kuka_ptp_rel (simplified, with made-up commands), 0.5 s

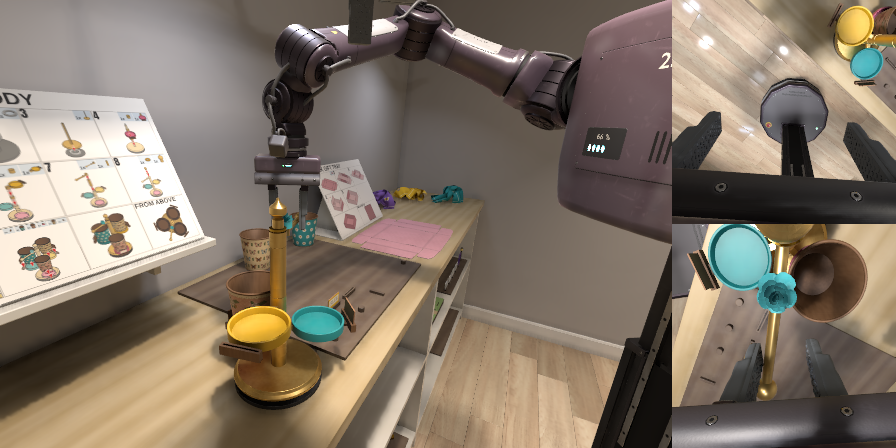R joints 118 28 -129 82 -69 28 -125, 565 -211 259, -1 0 -100, 100 -6 -1, 38. L joints 153 8 -137 79 -80 66 140, 498 117 521, 0 0 -100, 0 -100 0, 110. Torso joints 842. Base. Camera 557 398 443, -12 -95 -29, -99 12 4

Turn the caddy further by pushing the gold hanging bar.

R: PTP_REL {A1 -5.40, A2 -13.44, A3 -5.33, A4 -22.69, A5 1.43, A6 10.54, A7 -14.94}
R: GRIP(38.2)
L: PTP_REL {A1 0.09, A2 0.10, A3 0.10, A4 0.16, A5 -0.03, A6 -0.06, A7 0.08}
